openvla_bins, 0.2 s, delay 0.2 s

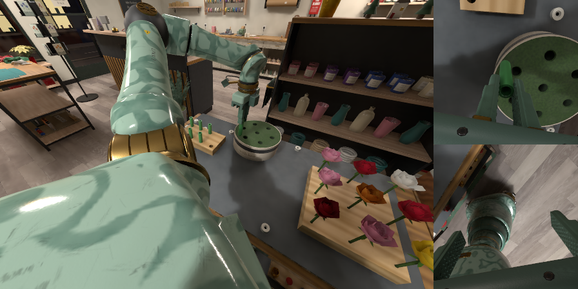R 336 278 5, 0 74 68, 34 63 -69, 110. L 104 -101 588, -1 74 68, 66 -50 56, 17. Base. Head 70 43. Camera 511, 0 -74 -68

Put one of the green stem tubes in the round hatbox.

128 128 128 128 128 128 255 164 128 130 128 128 128 28 128 128 128 128 128
